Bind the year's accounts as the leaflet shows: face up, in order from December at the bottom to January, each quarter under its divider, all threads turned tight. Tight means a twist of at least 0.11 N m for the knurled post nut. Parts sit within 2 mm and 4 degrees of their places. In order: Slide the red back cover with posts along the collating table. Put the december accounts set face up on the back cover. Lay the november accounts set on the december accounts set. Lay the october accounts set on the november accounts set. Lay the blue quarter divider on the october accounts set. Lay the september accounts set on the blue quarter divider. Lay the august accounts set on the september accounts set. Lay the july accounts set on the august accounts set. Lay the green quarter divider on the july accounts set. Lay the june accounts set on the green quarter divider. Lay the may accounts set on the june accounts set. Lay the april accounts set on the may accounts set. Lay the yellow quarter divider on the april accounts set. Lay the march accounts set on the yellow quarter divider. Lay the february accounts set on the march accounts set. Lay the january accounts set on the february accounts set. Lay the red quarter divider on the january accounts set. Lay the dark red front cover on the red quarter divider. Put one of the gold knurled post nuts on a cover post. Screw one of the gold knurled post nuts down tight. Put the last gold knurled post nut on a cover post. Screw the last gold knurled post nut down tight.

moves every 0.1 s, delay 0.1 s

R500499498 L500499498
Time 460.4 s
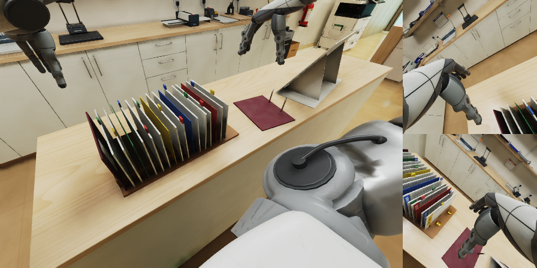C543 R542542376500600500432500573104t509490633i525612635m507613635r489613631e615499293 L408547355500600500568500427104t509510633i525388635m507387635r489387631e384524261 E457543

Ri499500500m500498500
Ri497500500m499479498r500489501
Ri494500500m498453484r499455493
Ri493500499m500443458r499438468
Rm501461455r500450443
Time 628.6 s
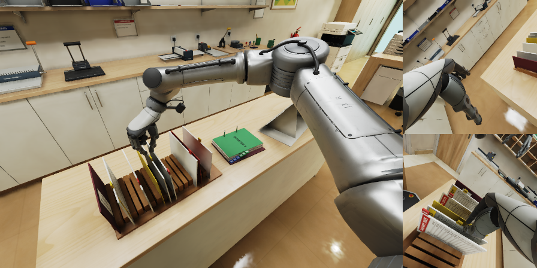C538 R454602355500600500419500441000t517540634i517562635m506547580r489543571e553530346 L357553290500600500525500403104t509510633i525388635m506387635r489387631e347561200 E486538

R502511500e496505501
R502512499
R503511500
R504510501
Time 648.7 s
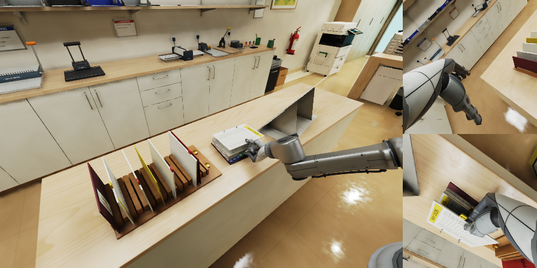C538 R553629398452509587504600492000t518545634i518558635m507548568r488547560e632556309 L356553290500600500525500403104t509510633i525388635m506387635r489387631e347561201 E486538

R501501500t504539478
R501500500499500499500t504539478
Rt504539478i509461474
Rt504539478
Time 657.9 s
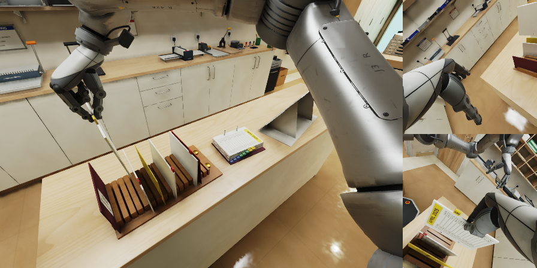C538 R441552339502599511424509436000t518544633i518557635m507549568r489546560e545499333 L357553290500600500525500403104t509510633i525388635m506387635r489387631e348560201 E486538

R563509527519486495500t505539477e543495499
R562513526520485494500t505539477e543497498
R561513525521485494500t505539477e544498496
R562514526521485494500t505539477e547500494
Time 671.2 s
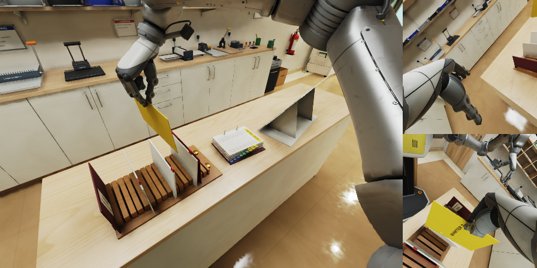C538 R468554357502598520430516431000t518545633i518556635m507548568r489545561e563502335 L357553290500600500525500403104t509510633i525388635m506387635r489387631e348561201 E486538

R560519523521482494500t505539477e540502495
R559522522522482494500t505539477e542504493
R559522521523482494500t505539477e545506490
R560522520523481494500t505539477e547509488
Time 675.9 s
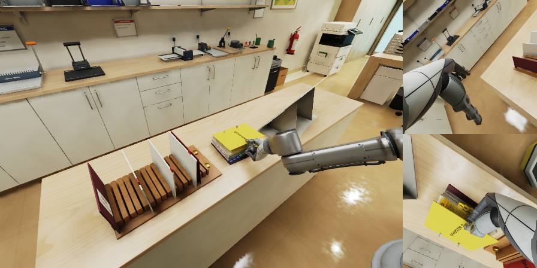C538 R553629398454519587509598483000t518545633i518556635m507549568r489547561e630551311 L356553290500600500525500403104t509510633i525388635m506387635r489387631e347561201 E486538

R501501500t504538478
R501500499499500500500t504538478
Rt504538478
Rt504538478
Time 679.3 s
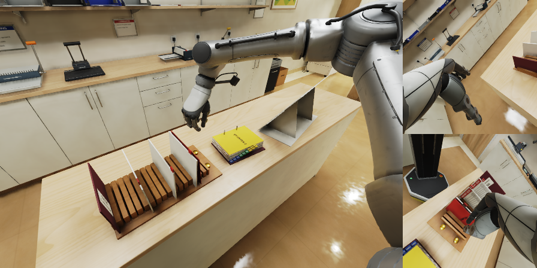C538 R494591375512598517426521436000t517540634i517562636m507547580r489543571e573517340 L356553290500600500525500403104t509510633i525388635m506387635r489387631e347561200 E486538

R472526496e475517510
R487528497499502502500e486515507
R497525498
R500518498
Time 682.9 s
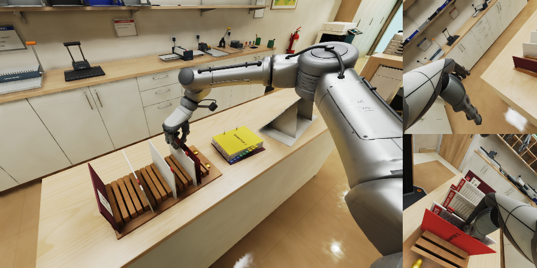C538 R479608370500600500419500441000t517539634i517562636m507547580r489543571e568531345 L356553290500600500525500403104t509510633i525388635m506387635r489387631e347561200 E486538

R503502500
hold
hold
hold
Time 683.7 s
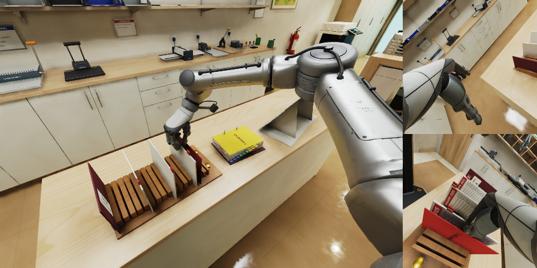C538 R479609370500600500419500441000t517540634i517561636m507547580r489543571e569532345 L356553290500600500525500403104t509510633i525388635m506387635r489387631e347561200 E486538

Ri501494499
Rt500501500i501497499
Rt502516494i503482493m500500498r500500499
Rt504532484i506468483m500500496r500500497
Rt506541476i509459473r500500497
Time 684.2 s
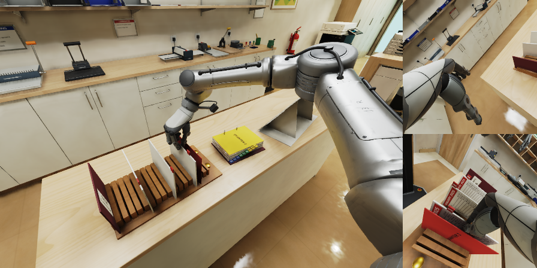C538 R479609370500600500419500441000t517543634i518557636m507547578r489543570e569532345 L356553290500600500525500403104t509510633i525388635m506387635r489387631e347561200 E486538

Rt506540476m500500497r500500497
R501495499t505540476i509459473m500500497r500500497
R501489499t505540477m500500497r500500497
R502477499t505539477m500500497r500500497
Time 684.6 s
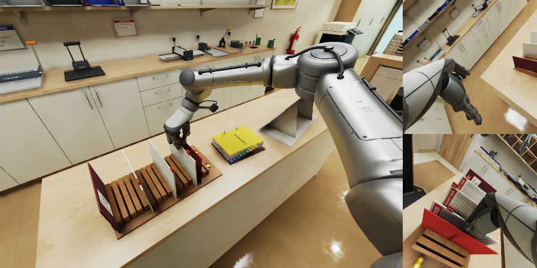C538 R479607370500600500419500441000t518544633i518557636m507547574r489543566e569531345 L356553290500600500525500403104t509510633i525388635m506387635r489387631e347561200 E486538

R502464499t505539477m500500497r500501497e500483496
R502449499t505539477m500500497r500501497e499475494
R501437499t505539477m500500497e498472492
R501431499t505539477m500501497r500501498e496471491
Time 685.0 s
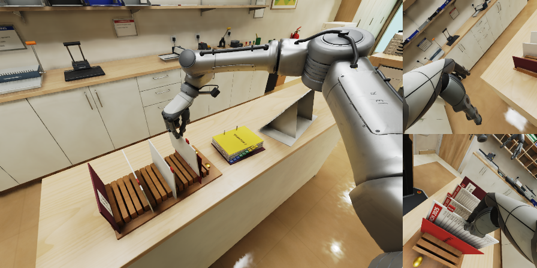C538 R479585370500600500419500441000t518544633i518557636m507547570r489544562e570521342 L356553290500600500525500403104t509510633i525388635m506387635r489387631e347561200 E486538

R501429499t505539477e494471490
R506431501503497499500t505539477m500501499r500501499e495471489
R514435502509493498500t505539477m500501499r499502499e499471487
R528453506516489496500t505539477e509475487
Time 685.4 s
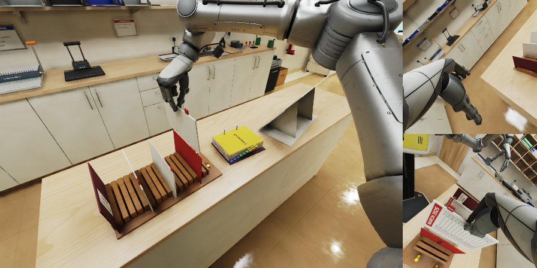C538 R483557371501600509423507436000t518544633i518557636m507549568r489547560e570508337 L357553290500600500525500403104t509510633i525388635m506387635r489387631e347561200 E486538

R543482509521485494500t505539477e523485487
R552506512524482494500t505539477e535495488
R554519513526481494500t505539477e541501487
R553524513526481493500t505539477e543505486
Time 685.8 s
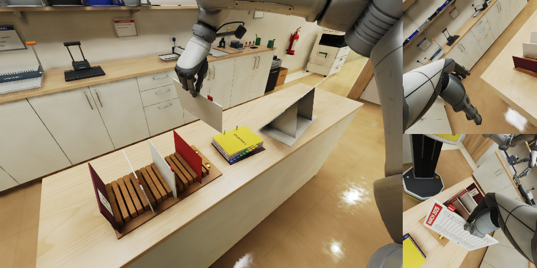C538 R503560378502590544442537427000t518544633i518557636m507549568r488547560e584505331 L356553290500600500525500403104t509510633i525388635m506387635r489387631e347561200 E486538

R551525512526481493500t505539477e544508484
R550526512526481494500t505539477e545511482
R550527512526481494500t505539477
R550530511526482494500t505539477
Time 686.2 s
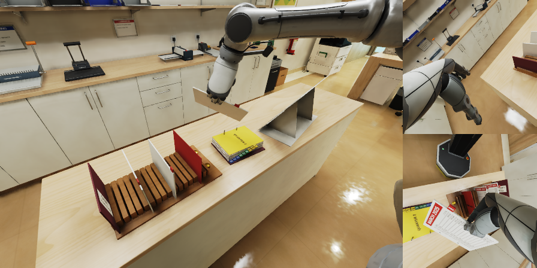C538 R523571385493568573466567434000t518544633i518557636m507549568r488547560e604509323 L356553290500600500525500403104t509510633i525388635m506387635r489387631e347561201 E486538

R550533511526482494500t505539477
R548536510526481494500t505539477
R545540509527481494500t505539477
R542544507527481494500t505539477
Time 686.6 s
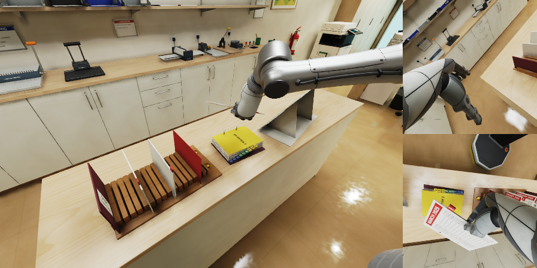C538 R541585391476539589488590458000t518544633i518557636m507549568r488547560e622521312 L356553290500600500525500403104t509510633i525388635m506387635r489387631e347561201 E486538

R538548506527481495500t505539477
R534554504525482495500t505539477i509458472
R530559501522484495500t505539477
R524560497516487496500t505539477
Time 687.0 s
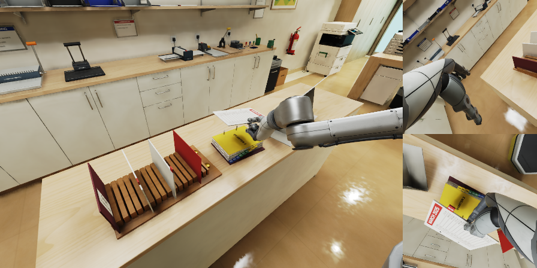C538 R553606393457512589502599488000t518544633i518557636m507549568r488547560e634536304 L356553290500600500525500403104t509510633i525388635m506387635r489387631e347561201 E486538

R517557495509492498500t505539477
R510544495505496500500t505539477
R505528496t505539477
R502515497t505539477
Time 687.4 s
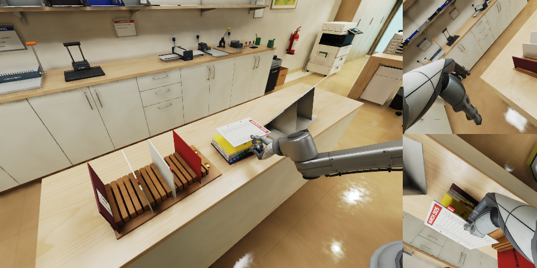C538 R557622392452507588503600494000t518544633i518557636m507549568r488547560e636549303 L356553290500600500525500403104t509510633i525388635m506387635r489387631e346561201 E486538

R501507498t505539477
R501502499t505538477
Rt505538477
Rt505538477
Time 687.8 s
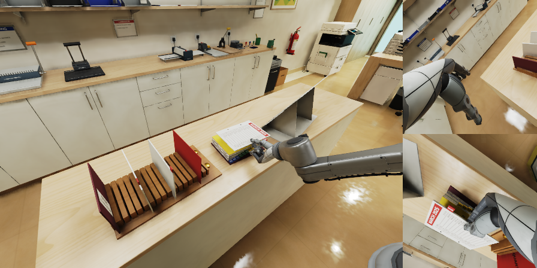C538 R557623392452507588503600494000t518544633i518557636m507549568r488547560e636551303 L356553290500600500525500403104t509510633i525388635m506387635r489387631e347561201 E486538

Rt505538478
Rt505538478
R499500502499500500500t505538478
R495501508497500499500t505538478
R492501513496501498500t505538478
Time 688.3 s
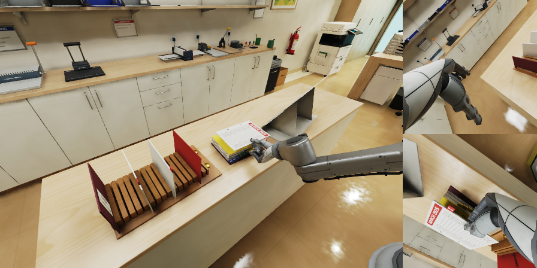C538 R555624394452510587504600491000t518544633i518557636m507549568r488547560e635550305 L356553290500600500525500403104t509510633i525388635m506387635r489387631e346561201 E486538

R491501514496501498500t505538478
R494502511497501499500t505538478
R497502505t505538478
R500503500499500499500t505538478
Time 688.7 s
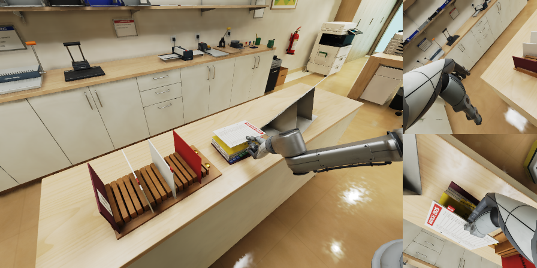C538 R553625398453514587506599488000t518544633i518557636m507549568r488547560e632549309 L356553290500600500525500403104t509510633i525388635m506387635r489387631e347561200 E486538

R501506498t505538478e496500505
R501507499499500499500t505538478
R501506500t505538478
R501504499498500500500t505538478
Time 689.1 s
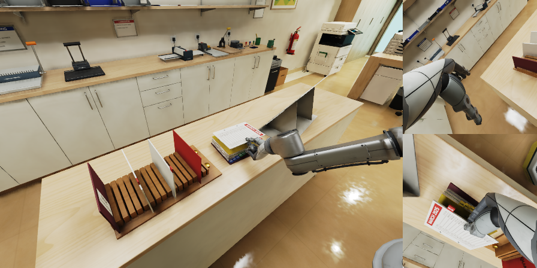C538 R554628398453516587507599486000t518544633i518557636m507549568r488547560e630549311 L356553290500600500525500403104t509510633i525388635m506387635r489387631e347560201 E486538

R500503498499500500500t505538478
R499502499t505538478
R499502500t505538478
R501501501t505538478
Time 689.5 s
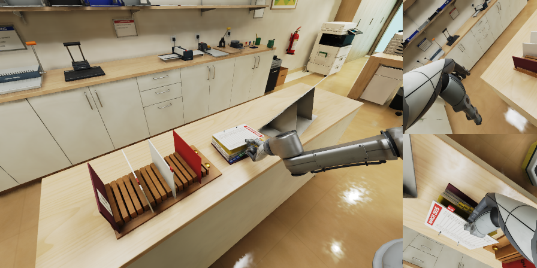C538 R553629398453516587507599485000t518544633i518557636m507549568r488547560e630550312 L356553290500600500525500403104t509510633i525388635m506387635r489387631e347561201 E486538

R501500500500500500500t505538478
R501499499499500500500t505538478i509457472
Rt505538478
Rt505538478
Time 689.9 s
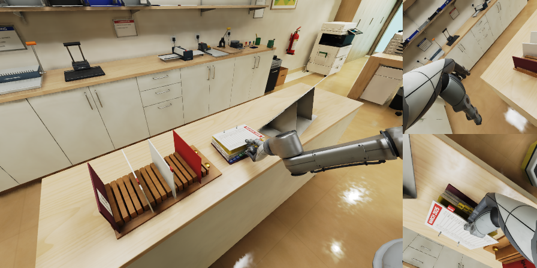C538 R553630398453517587507598484000t518544633i518557636m507549568r488547560e630549312 L356553290500600500525500403104t509510633i525388635m506387635r489387631e347560201 E486538

Rt505538478
Rt505538478
R500498500498500498500t502521491i504476489
R500497501494500496500t500501500i500499500
R500497499492499495500t500499500i500501500
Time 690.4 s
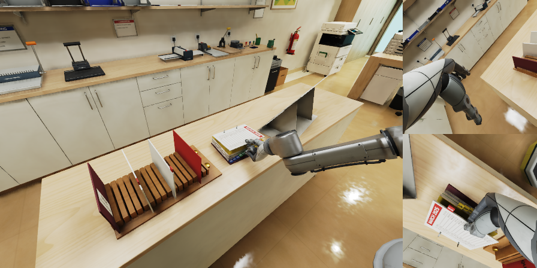C538 R553629398454520586509598482000t517544633i518558636m507549568r488547560e628546313 L356553290500600500525500403104t509510633i525388635m506387635r489387631e346560201 E486538

R501499496492499495500
R503501493492500495500t500500499i500500499
R505502491492501495500t500500499i500500499
R506501490494501497500t500498499i500501499
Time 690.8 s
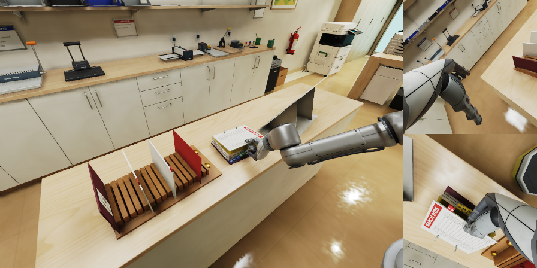C538 R554630396455533583516594471000t517542633i518560636m507549568r488547560e625539316 L356553290500600500525500403104t509510633i525388635m506387635r489387631e347560200 E486538

R505500489i500501500
R507496486499500499500t500499500
R509491481t500500501i499501500m500500502r500499503
R503481476499501500500m500497505r501497506
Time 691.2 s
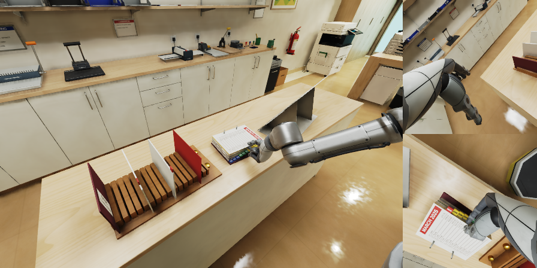C538 R557630391456537582518593467000t517540633i518561636m507549568r488547560e628536312 L356553290500600500525500403104t509510633i525388635m506387635r489387631e347561201 E486538

R489467474498502501500t500500501m500499506r501497507
R473456477495505502500t500499501m500498505r500498507
R460450481490510502500m500500507
R453451484485515503500r500500503
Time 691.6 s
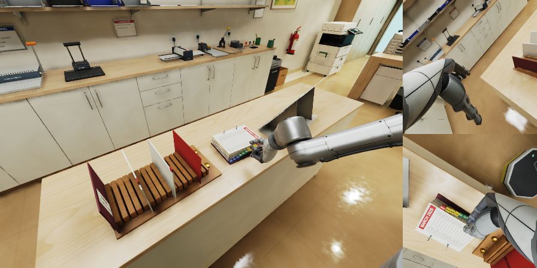C538 R551616382460541582514591462000t517540634i517562635m507546575r489543569e627527310 L356553290500600500525500403104t509510633i525388635m506387635r489387631e346560201 E486538

R450454484482518504500m500501504
R449459483480519504500e455462527
R446464482479520504500e449463528
R443470481479521505500e446470527
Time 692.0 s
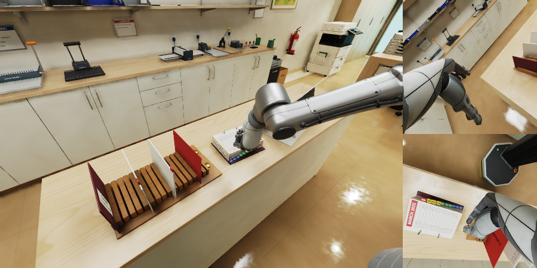C538 R532599375477559577497579439000t517539634i517562635m507547580r489544571e611513319 L356553290500600500525500403104t509510633i525388635m506387635r489387631e347561201 E486538

R441477481479521505500e445478526
R441482481479520505500e445485525
R440486481479520505500e446491523
R439490481479520505500e447497522
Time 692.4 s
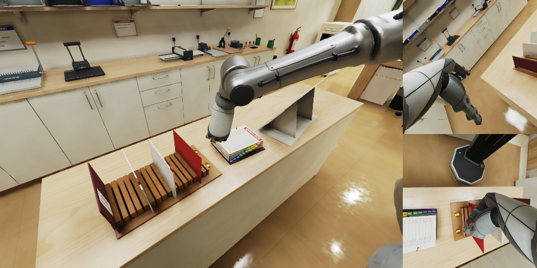C538 R508591366493579561472557423000t517539634i517562635m507547580r489544571e589505329 L356553290500600500525500403104t509510633i525388635m506387635r489387631e347561201 E486538

R440494481479520505500e449503520
R440496481479521506500e452508518
R440498481480521506500e454512517
R440498481480520506500e456514515
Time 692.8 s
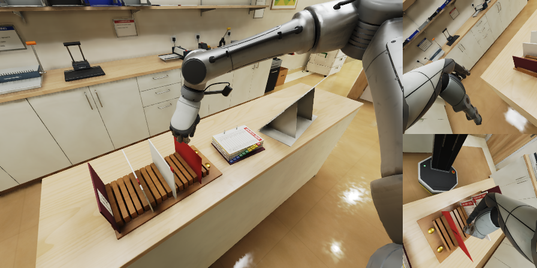C538 R484590358502593536446531422000t517539634i517562635m507547580r489544571e570507336 L356553290500600500525500403104t509510633i525388635m506387635r489387631e347560201 E486538

R441499480480520506500e457516513
R439500480481519505500e456517510
R438501479484516505500e454517508
R443508480488512504500e456518506
